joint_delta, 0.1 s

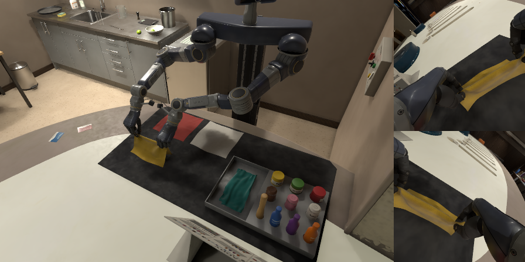R joints 102 68 -103 90 74 -40 1, 422 -476 87, 3 12 -99, 99 -15 1, 0, tips 16 39 124, 17 54 125, 7 45 63, -10 43 56, -22 42 51. L joints -37 73 -95 43 42 -61 89, 453 -299 89, -1 -12 -99, -98 19 -1, 0, tips 17 -40 123, 18 -54 124, 6 -45 63, -10 -43 56, -22 -41 51. Torso joints 790. Base. Camera 1193 233 989, -67 -31 -67, -38 92 -4

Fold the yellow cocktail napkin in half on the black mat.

R498515513518501487513500t500505499i501495498m500500500r500500500l500500500 L515520491524519487498500t500485494i502514494m500500500r500500501l500500500 B500500500
